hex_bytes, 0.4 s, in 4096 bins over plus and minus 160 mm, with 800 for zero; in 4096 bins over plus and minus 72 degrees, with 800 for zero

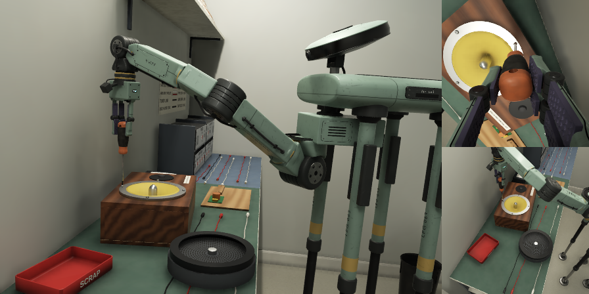R -293 142 1153, 0 100 0, -83 0 55, 31. Base. Camera 462, 1 15 99, 100 -7 0

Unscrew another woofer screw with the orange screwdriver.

7FD78778F7FE7FD9EBFFF800800800
